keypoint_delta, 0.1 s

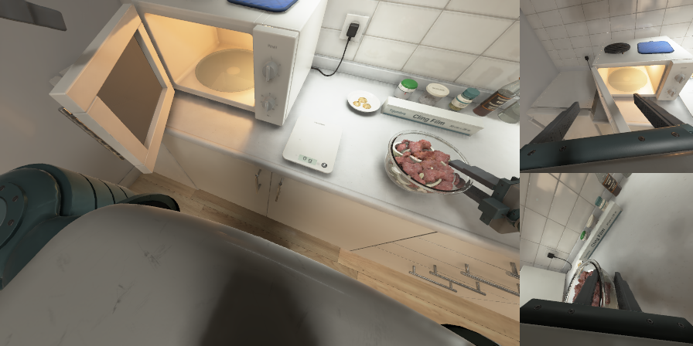R 554 428 248, 4 46 89, 30 84 -45, 37. L -383 113 348, 16 53 83, 98 1 -20, 128. Camera 492, 0 87 49, 100 0 0

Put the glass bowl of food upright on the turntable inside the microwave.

R499491501502501499498495504 L500500500
